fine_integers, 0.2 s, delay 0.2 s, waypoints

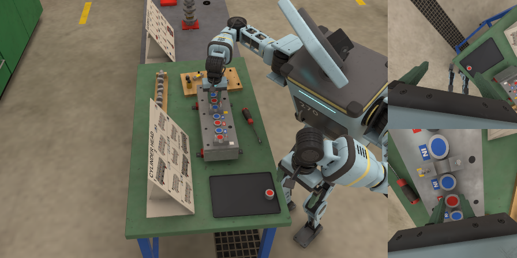R 301 -439 124, 1 0 -100, 82 -57 1, 34. L 550 212 338, 0 0 -100, 0 -100 0, 110. Base. Camera 1130 494 1229, -41 -55 -72, -78 63 -4
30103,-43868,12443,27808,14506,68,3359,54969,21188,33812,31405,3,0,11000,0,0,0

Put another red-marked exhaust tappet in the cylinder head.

30101,-43868,12043,27858,14574,-61,0,54973,21194,33860,31415,9,-6,11000,29,29,2
